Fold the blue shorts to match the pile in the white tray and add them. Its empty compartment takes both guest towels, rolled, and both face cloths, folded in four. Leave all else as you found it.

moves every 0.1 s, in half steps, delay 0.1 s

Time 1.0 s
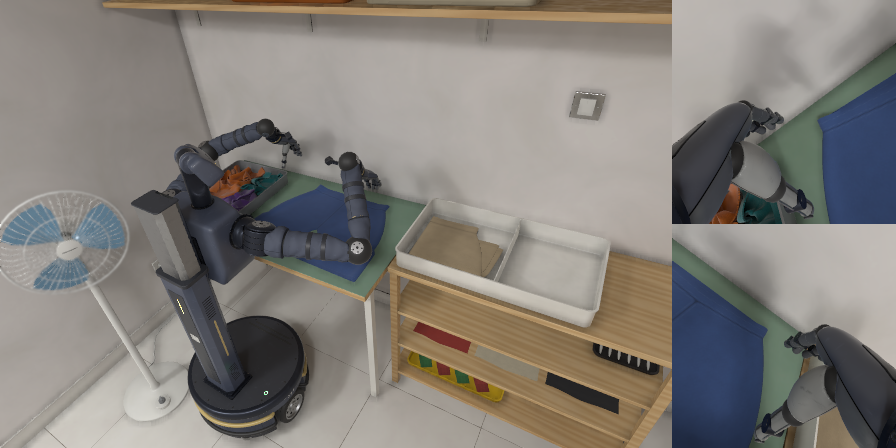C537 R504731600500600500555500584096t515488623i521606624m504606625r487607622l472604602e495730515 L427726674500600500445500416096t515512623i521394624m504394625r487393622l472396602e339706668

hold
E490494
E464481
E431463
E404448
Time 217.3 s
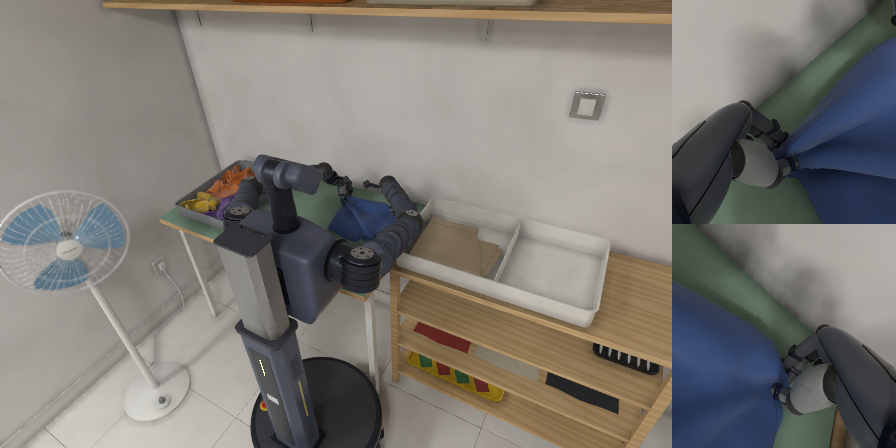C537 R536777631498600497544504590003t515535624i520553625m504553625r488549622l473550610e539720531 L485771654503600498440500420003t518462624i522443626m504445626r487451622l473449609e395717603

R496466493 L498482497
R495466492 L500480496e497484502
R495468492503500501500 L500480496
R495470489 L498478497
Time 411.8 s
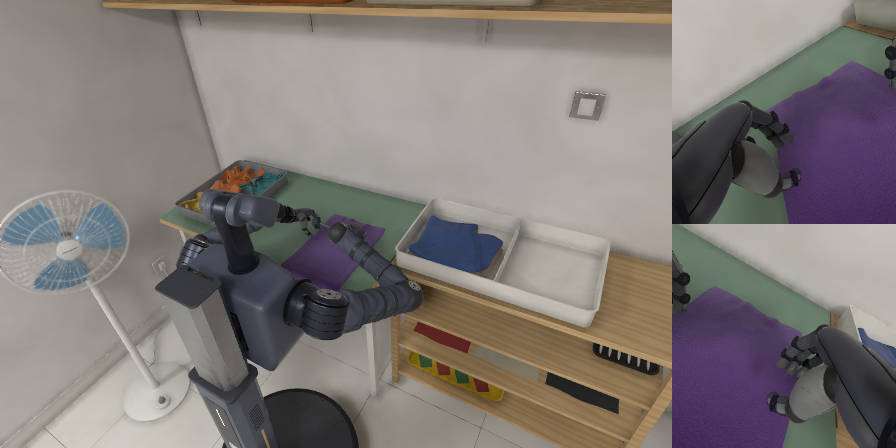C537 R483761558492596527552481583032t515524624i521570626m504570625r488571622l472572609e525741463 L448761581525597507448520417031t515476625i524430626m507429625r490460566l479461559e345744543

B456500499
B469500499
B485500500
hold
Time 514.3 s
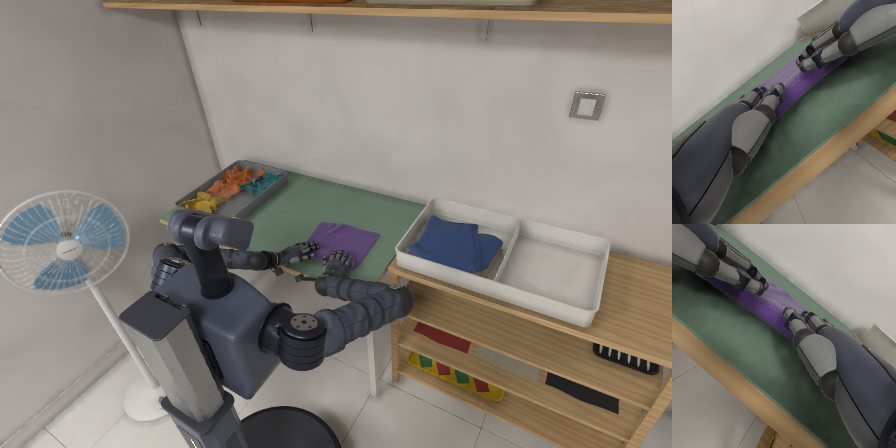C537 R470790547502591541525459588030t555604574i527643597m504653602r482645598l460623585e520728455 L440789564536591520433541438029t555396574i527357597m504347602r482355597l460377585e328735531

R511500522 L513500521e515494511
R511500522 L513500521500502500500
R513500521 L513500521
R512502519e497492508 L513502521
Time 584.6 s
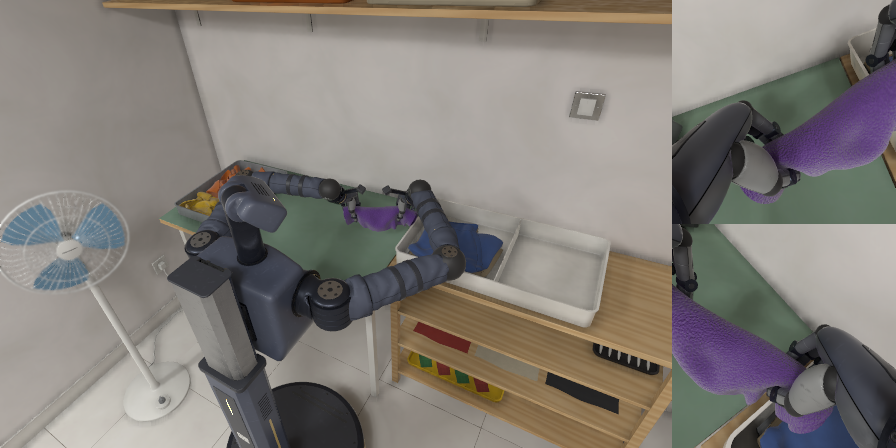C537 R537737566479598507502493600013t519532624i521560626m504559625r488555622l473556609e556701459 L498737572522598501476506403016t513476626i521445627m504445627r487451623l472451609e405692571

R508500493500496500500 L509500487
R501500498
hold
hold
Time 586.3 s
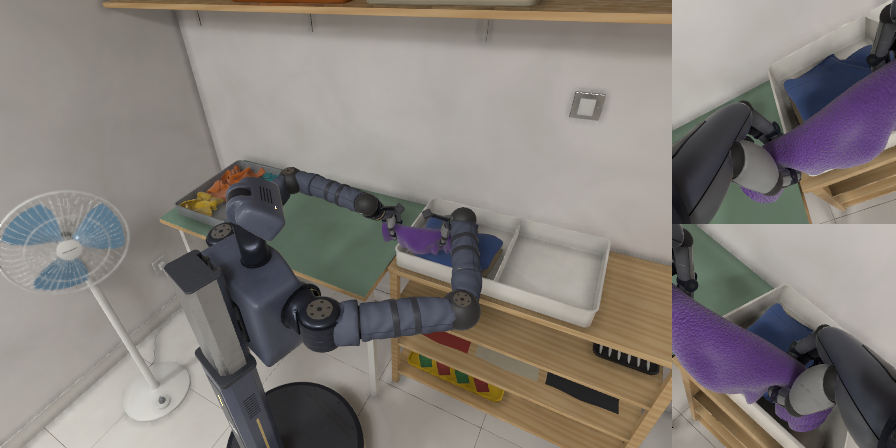C537 R569737524482598513529493596013t517532624i521560626m504559625r488555622l473556609e554702421 L533737540521598495451506413016t515476626i521445627m504446627r487451623l472451609e441692569

B500500421
B500500419
B500500418
R500500498 B500500418
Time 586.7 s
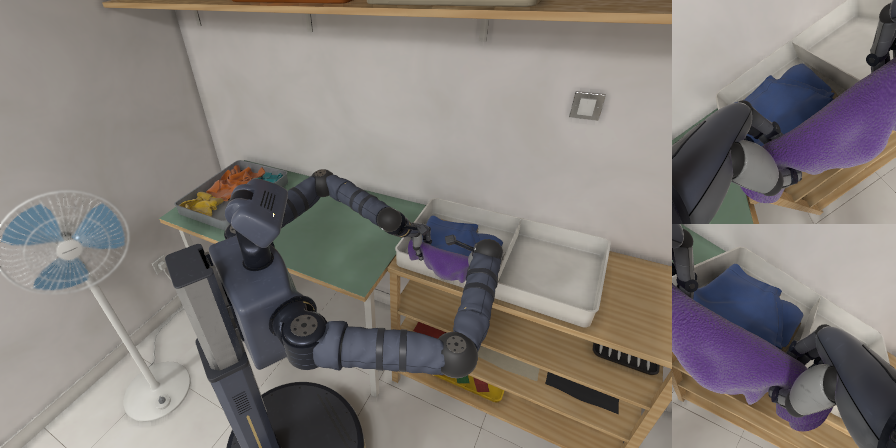C537 R583737486486598517550493586013t516532624i521560626m504559625r488555622l473556609e544702390 L552737510519598490431506428016t515476626i521445627m504446626r487452622l472451609e469692561

B500500419
B500500421
B500500424
B500500429
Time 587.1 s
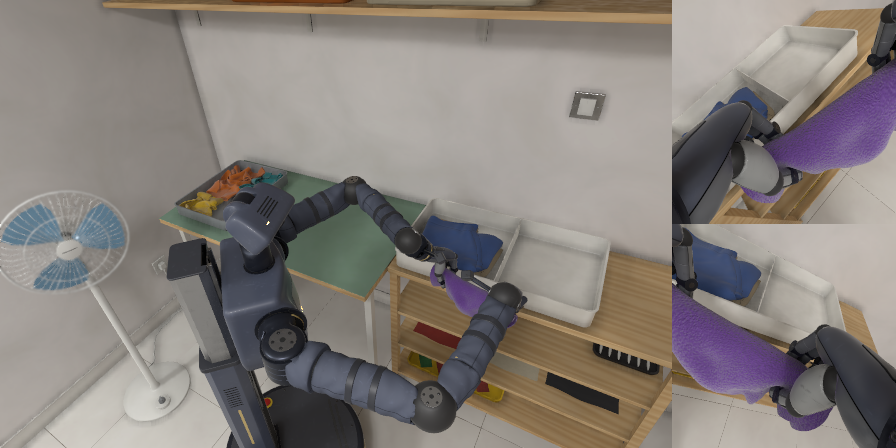C537 R588737446490598520570493571013t515532624i521560626m504559625r488555622l473556609e526702362 L563737477516598486416506446015t516476626i521445626m504446626r487452622l472451609e495692546

R499498503 B500500434
B500500440
B500500446
R499500503 B500500453
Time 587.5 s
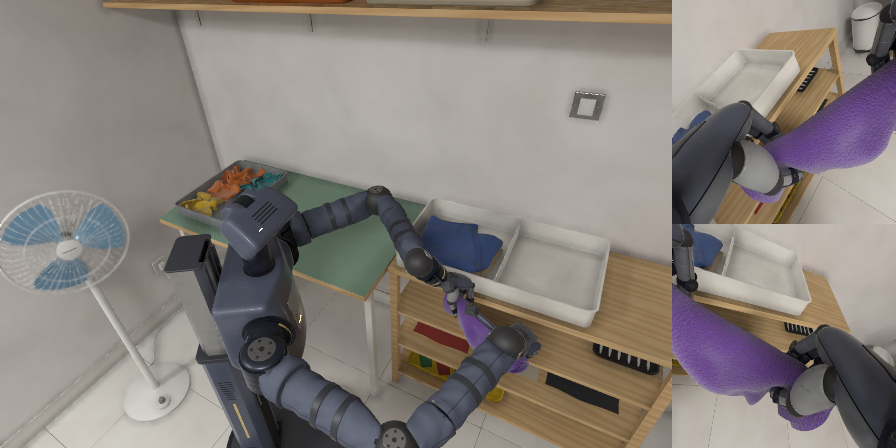C537 R583737411494598521583493555013t514532624i521560626m504559625r488555622l473556609e503702339 L566737446513598483407506465015t516476626i521445626m504446626r487452622l472451609e517692525

B500500461
L499500503 B500500470
B500500479
R499498503 B500500488
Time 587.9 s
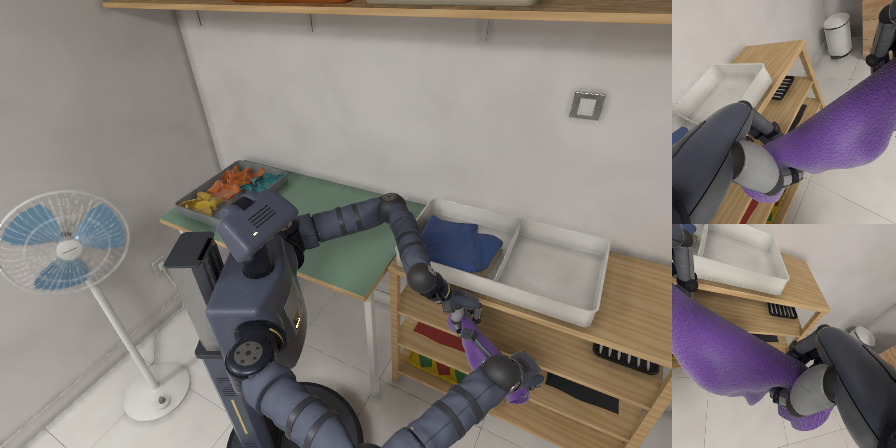C537 R579737396496598522588493547013t514532624i521560626m504559625r488555622l473556609e494702333 L565737433511598482404506474015t517476626i521445626m504446626r487452622l472451609e523692517

R501498504 L501498504 B502500496
B509500500
L501500502 B521500501
B534500501
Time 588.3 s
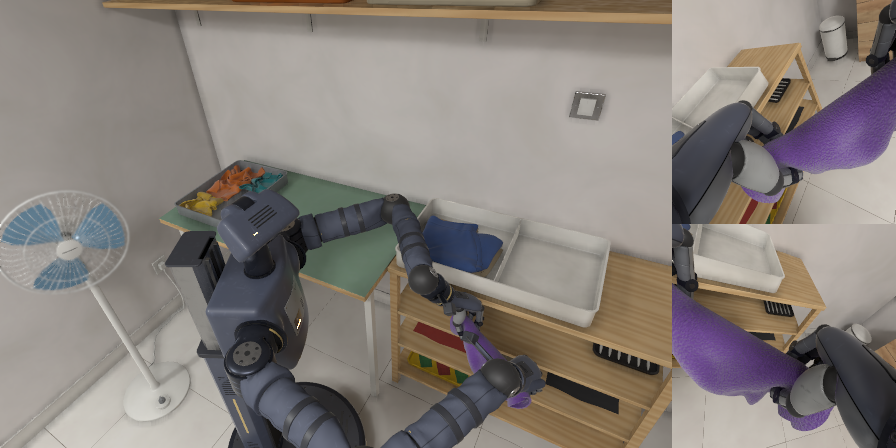C537 R582736394497598522588492546013t514532624i521560626m504559625r488555622l473556609e496702331 L568736431512598481403507475015t517476626i521445626m504446626r487452622l472451609e529692514

B546500500
B554500500
B560500500
B563500500
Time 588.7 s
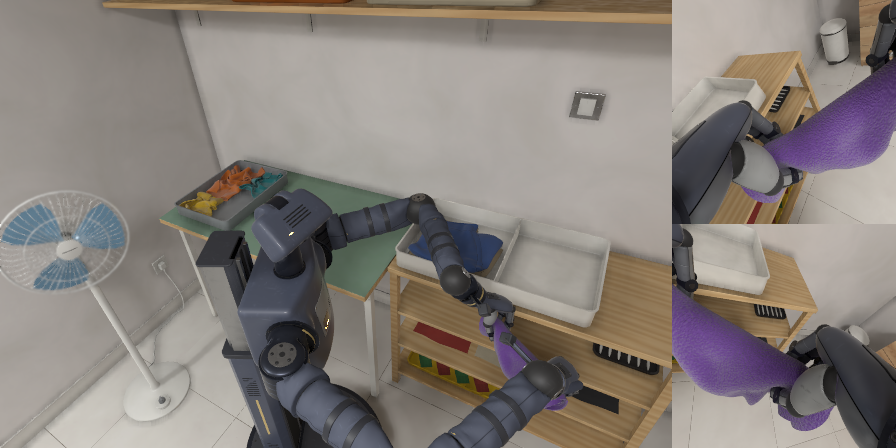C537 R605737392497598522588493546013t514532624i521560626m504559625r488555622l473556609e518702329 L592737429511598481403506475015t517476626i521445626m504446626r487452622l472451609e551692512

B563500500
B561500500
B557500500
B549500500
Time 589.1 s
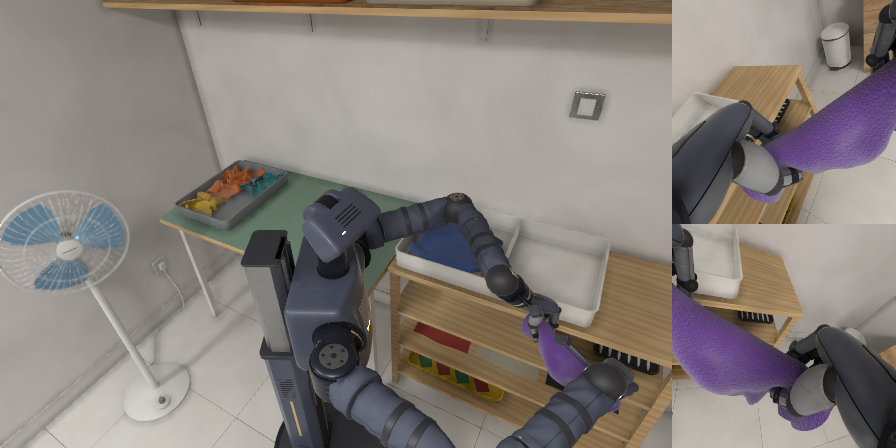C537 R632737389497598522588493546013t514532624i521560626m504559625r488555622l473556609e544702326 L618737426511598481403506475015t517476626i521445626m504446626r487452622l472451609e577692510

B539500500
B528500500
B515500499
B505500502
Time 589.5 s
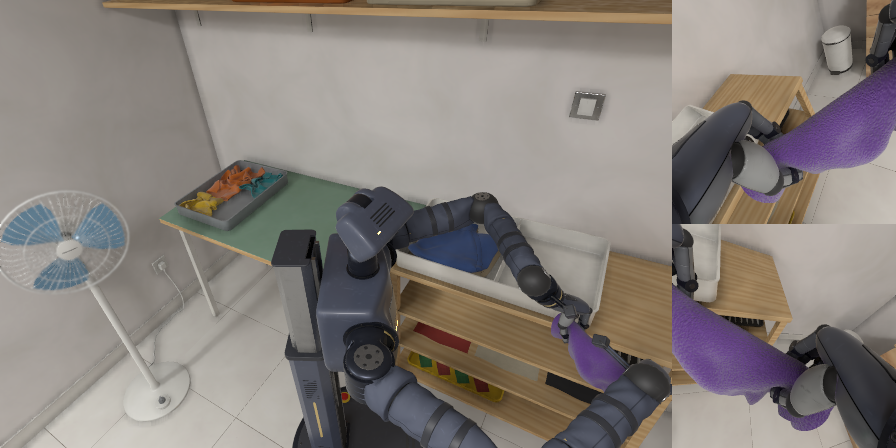C537 R645737388496598522588493546013t514532624i521560626m504559625r488555622l473556609e556702325 L631737425511598481403506475015t517476626i521445626m504446626r487452622l472451609e589692509

B502500512
B505500525
R503502505 L503502505 B508500538
L506504506 B511501549
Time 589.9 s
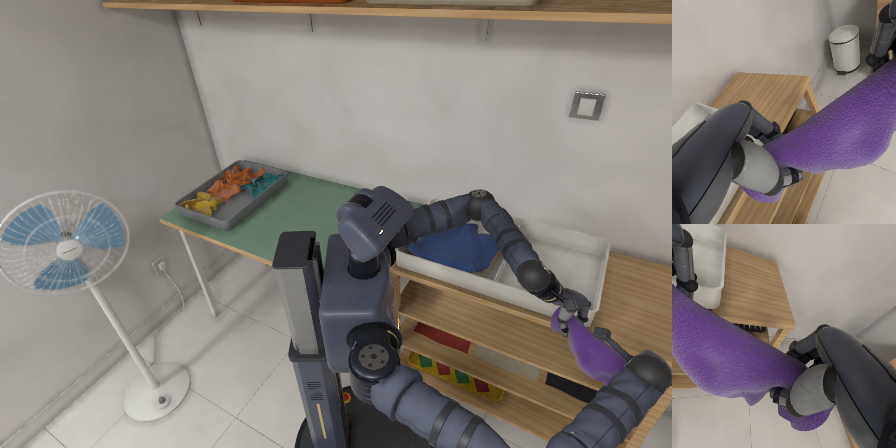C537 R648736395496598522586492550013t514532624i521560626m504559625r488555622l473556609e562702327 L632736432512598482405507470015t517476626i521445626m504446626r487452622l472451609e589692512

B514501559
R499498503 L497498504 B516501566
R499498503 B517501571
B517501575
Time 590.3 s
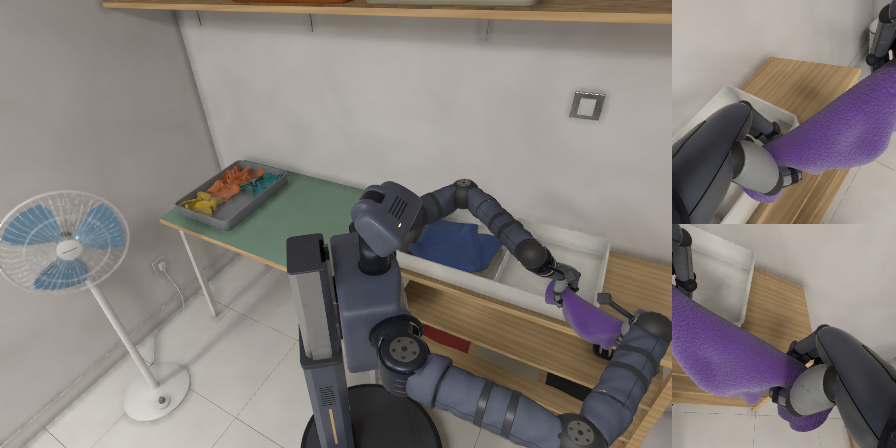C537 R660737426492598520576493565013t515532624i521560626m504559625r488555622l473556609e586702342 L638737459515598484412506454015t516476626i521445626m504446626r487452622l472451609e581692528

B518501577
B518501576
Lm500503499 B517501572
B515501567
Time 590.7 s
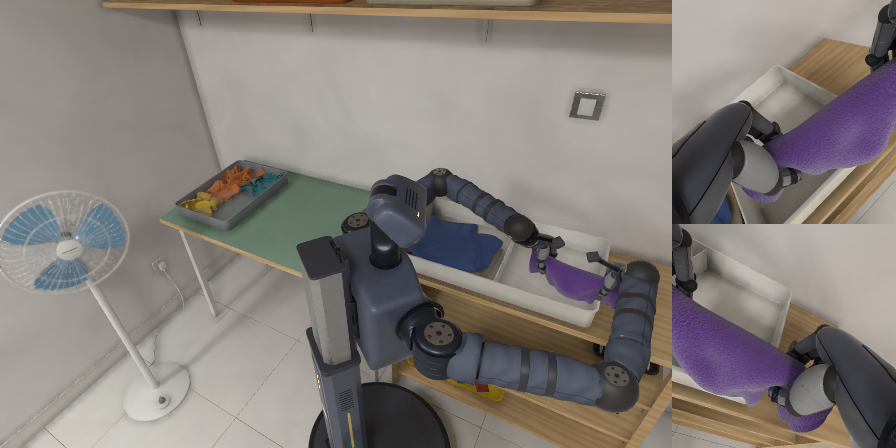C537 R667737467487598518559493581013t516532624i521560625m504559625r488555622l473556609e614702368 L638737494518598488424506435015t515476626i521445626m504446626r487452622l472451609e566692548

B514501559
B512501549
B509501538
R500498496 B506501526
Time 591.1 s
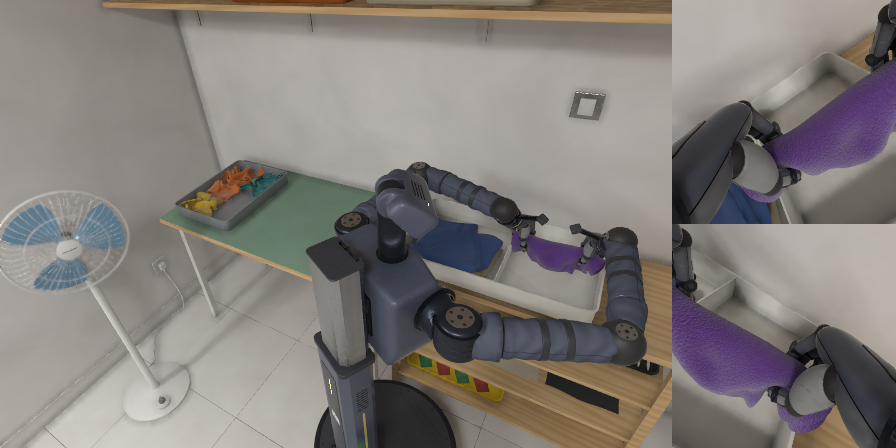C537 R665737497485598515544493589013t517532624i521560625m504559625r488555622l473556609e631702392 L632737519520598491436506423015t514476626i521445626m504446627r487452622l472451609e551692561

L500498496 B503500513
R500498494 L500498494
hold
hold
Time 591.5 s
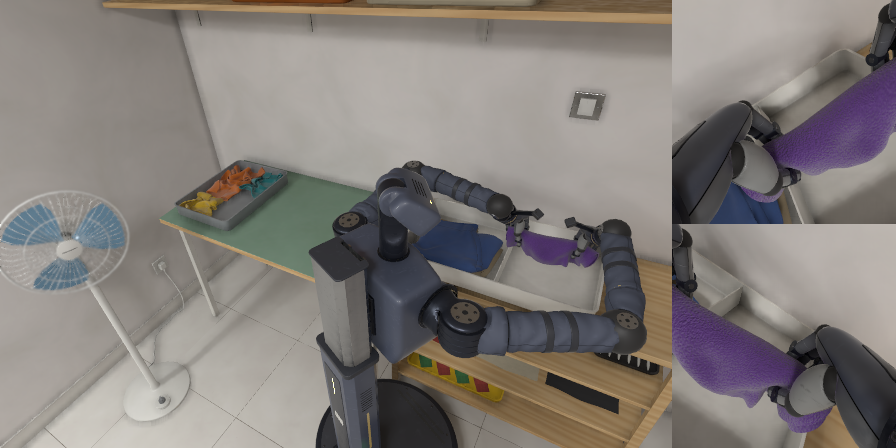C537 R664737502484598515541493591013t517532624i521560625m504559625r488555622l473556609e635702399 L631737523520598492439506421015t514476626i521445626m504446627r487452622l472451609e547692563

hold
hold
hold
E510503
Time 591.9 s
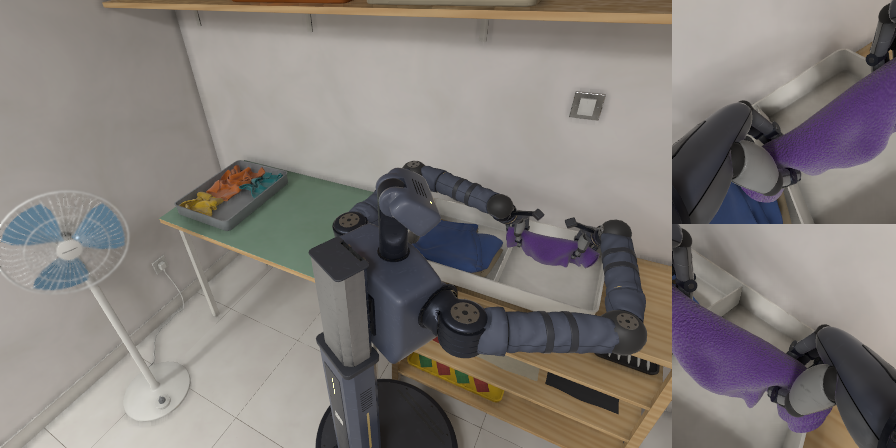C537 R664737502484598515541493591013t517532624i521560625m504559625r488555622l473556609e635702399 L631737523520598492439506421015t514476626i521445626m504446627r487452622l472451609e547692563

E534510
E564519
E584525
E582524
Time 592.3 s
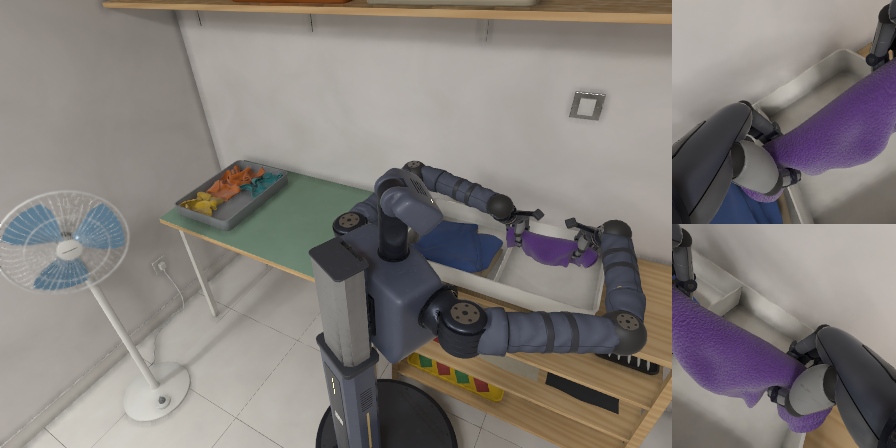C537 R664737502484598515541493591013t517532624i521560625m504559625r488555622l473556609e635702399 L631737523520598492439506421015t514476626i521445626m504446627r487452622l472451609e547692563

E559517
hold
hold
hold
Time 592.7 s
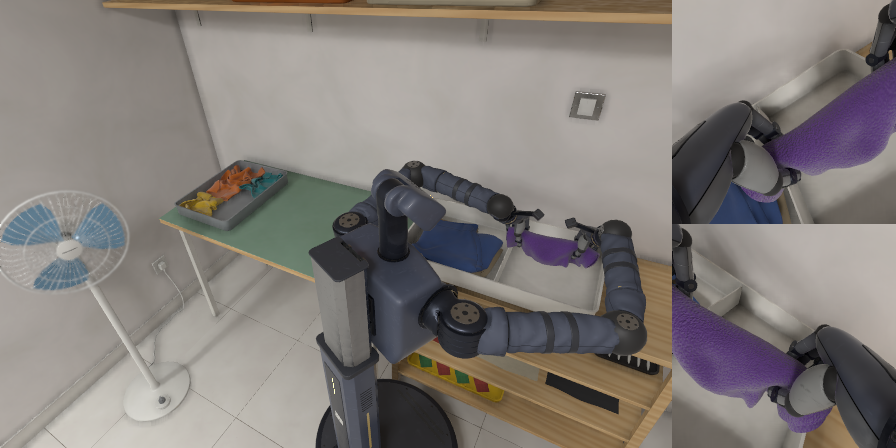C537 R664737502484598515541493591013t517532624i521560625m504559625r488555622l473556609e635702399 L631737523520598492439506421015t514476626i521445626m504446627r487452622l472451609e547692563

hold
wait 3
R501502498 L501502498
R504506497 L504506497
R504508497 L506510496
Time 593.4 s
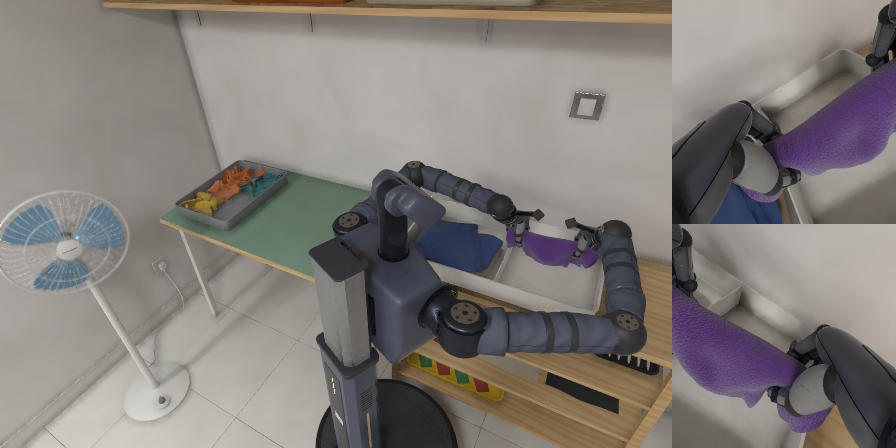C537 R665737502484598515541493591013t517532624i521560625m504559625r488555622l473556609e635702399 L631737523520598492439506421015t514476626i521445626m504446627r487452622l472451609e547692563

R504510497498500499500 L506510496502500501500
R504510497 L505510496
R502508496 L504508497
R502508496501500498500 L504508497
